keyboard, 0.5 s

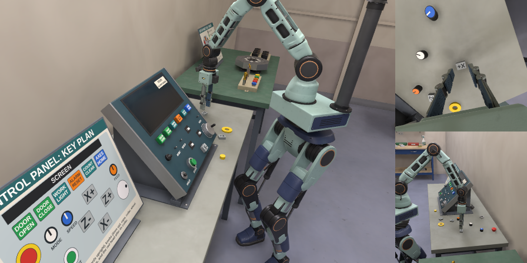R 100 616 1480, 1 100 1, 55 -1 83, 44. Base. Camera 1480, 4 47 88, 100 -9 0

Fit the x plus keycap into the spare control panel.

> a2 f33 w1
